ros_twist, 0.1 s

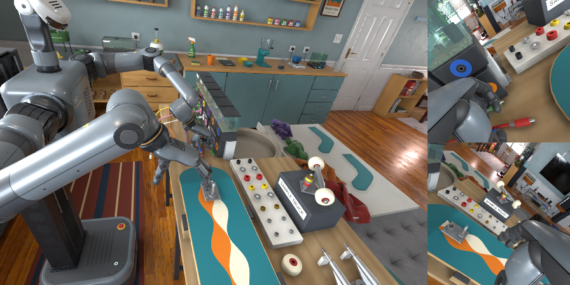R 444 -421 1174, 0 0 -100, 100 0 0, 96, tips 17 -13 122, 29 106 123, 6 107 125, -18 107 121. L 583 -35 970, 0 -9 -100, -99 -13 1, 16, tips 17 -22 108, 26 -66 109, 6 -44 75, -13 -40 66. Base. Camera 393 -826 1570, 24 79 -56, 97 -21 12

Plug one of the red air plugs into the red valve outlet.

right_twist: {linear: {x: 0.000, y: 0.000, z: 0.000}, angular: {x: 0.00, y: 0.00, z: 0.00}}
right_gripper: {position: 0.096}
right_thumb: {thumb_x: 0.000, thumb_y: 0.000, thumb_z: 0.000}
right_index: {index_x: 0.000, index_y: 0.000, index_z: 0.000}
right_middle: {middle_x: 0.000, middle_y: 0.000, middle_z: 0.000}
right_ring: {ring_x: 0.000, ring_y: 0.000, ring_z: 0.000}
left_twist: {linear: {x: 0.012, y: -0.001, z: -0.005}, angular: {x: -0.02, y: -0.07, z: -0.01}}
left_gripper: {position: 0.011}
left_thumb: {thumb_x: 0.000, thumb_y: 0.000, thumb_z: 0.000}
left_index: {index_x: 0.000, index_y: 0.000, index_z: 0.000}
left_middle: {middle_x: 0.000, middle_y: 0.000, middle_z: 0.000}
left_ring: {ring_x: 0.000, ring_y: 0.000, ring_z: 0.000}
cmd_vel: {linear: {x: 0.000, y: 0.000}, angular: {z: 0.00}}
